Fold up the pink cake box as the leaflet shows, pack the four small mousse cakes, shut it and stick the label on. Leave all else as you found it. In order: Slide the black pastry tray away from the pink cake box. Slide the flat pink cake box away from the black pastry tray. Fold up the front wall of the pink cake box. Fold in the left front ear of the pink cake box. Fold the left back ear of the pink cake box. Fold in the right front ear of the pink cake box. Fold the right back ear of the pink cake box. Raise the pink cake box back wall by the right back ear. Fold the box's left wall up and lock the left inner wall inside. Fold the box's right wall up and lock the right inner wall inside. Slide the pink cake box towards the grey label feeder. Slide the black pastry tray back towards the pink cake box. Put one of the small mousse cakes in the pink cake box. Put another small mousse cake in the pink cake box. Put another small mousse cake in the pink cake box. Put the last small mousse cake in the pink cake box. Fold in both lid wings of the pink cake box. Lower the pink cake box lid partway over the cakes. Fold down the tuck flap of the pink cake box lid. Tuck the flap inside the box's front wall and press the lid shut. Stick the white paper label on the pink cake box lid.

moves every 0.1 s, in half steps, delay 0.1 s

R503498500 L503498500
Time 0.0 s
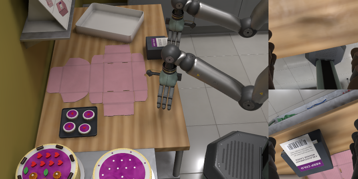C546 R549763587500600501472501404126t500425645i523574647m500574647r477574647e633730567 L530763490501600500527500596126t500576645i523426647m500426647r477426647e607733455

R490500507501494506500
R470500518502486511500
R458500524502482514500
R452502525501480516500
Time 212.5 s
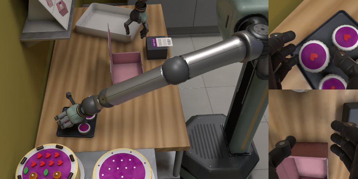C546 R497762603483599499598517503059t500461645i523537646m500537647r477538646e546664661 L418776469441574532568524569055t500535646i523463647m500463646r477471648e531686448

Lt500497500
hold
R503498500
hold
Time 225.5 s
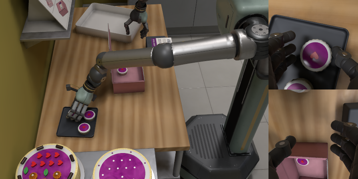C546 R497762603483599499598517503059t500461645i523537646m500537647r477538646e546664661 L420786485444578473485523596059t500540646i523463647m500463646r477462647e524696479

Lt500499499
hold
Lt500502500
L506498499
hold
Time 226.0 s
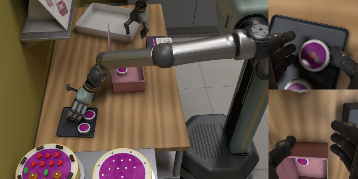C546 R497762603483599499598517503059t500461645i523537646m500537647r477538646e546664661 L421786485444578472485523596057t500538645i523463647m500463646r477462647e524696479

hold
hold
Lt500496500r500502500
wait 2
Lt500496500r500502500
hold
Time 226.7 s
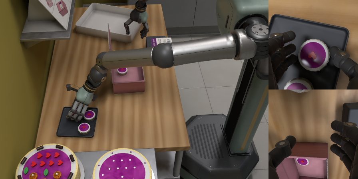C546 R497762603483599499598517503059t500461645i523537646m500537647r477538646e546664661 L421786485444578472485523596055t500536645i523463647m500463646r477464647e524696479

Lt500497500r500502500
Lt500497500r500502500
Lt500497500
Lt500497500r500502500
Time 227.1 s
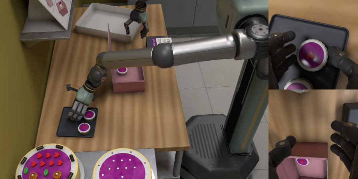C546 R497762603483599499598517503059t500461645i523537646m500537647r477538646e546664661 L421786485444578472485523596052t500533645i523463647m500463646r477466647e524696479

Lt500497501r500502501
hold
hold
L504482498t500499500
L504466498
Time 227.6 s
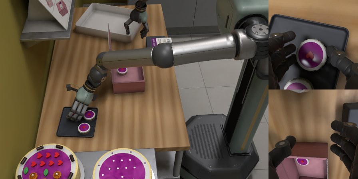C546 R497762603483599499598517503059t500461645i523537646m500537647r477538646e546664661 L421786485444578472485523596050t500531646i523463647m500463646r477466648e524696479

L502442497
L504432498
L504452498
hold
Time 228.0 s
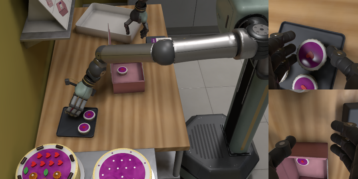C546 R497762603483599499598517503059t500461645i523537646m500537647r477538646e546664661 L421778485443578472485523596051t500531646i523463647m500463646r477466648e523688475

L504498498
hold
hold
L542486496e504486456
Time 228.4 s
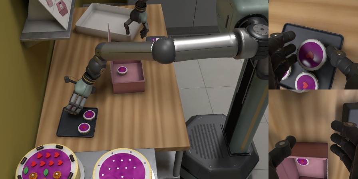C546 R497762603483599499598517503059t500461645i523537646m500537647r477538646e546664661 L421774485444578472485523596051t500531646i523463647m500463646r477466648e523687475

L582472495500498500500e517466419
L602462492
L606464493500496500500
L607464496
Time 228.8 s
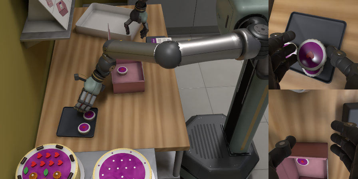C546 R497762603483599499598517503059t500461645i523537646m500537647r477538646e546664661 L435769485444578472484523596051t500531646i523463647m500463646r477466648e526680460

L606464498500496500500e521458458
L607464496
L608464494500496497500e519458474
L604466496500494497500e515442496
